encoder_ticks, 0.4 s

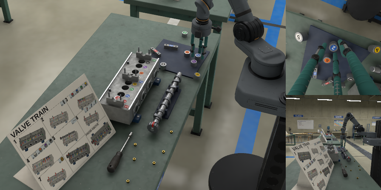R joints 44 -11 34 131 -4 18 -98, 414 -262 42, 0 0 -100, -87 49 0, 45. Torso joints 756. Base. Camera 61 1521 1320, 26 -70 -66, -94 -35 1
2546,1921,2434,3534,1997,2251,935,45,756,0,0,2048

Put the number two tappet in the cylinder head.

2546,1921,2435,3533,1997,2252,935,25,756,0,0,2048
